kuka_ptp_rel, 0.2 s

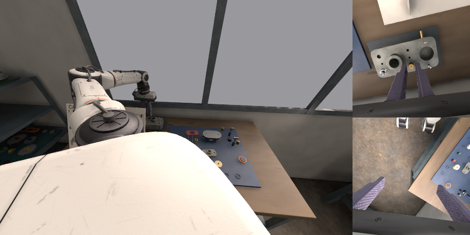R joints 132 5 -104 68 132 -97 61, 441 5 423, 0 0 -100, 0 100 0, 128. L joints 84 112 -101 68 98 -75 15, 145 757 102, 0 0 -100, -87 50 0, 20. Torso joints 382. Base. Head 70 38. Camera 100 81 584, 27 74 -61, 94 -34 0

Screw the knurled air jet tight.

R: PTP_REL {A1 -0.21, A2 0.14, A3 -0.12, A4 0.50, A5 -0.13, A6 0.43, A7 0.17}
L: PTP_REL {A1 1.59, A2 -0.29, A3 -1.36, A4 -0.16, A5 -0.83, A6 -0.04, A7 20.84}
SET_torso({t1 3.1})
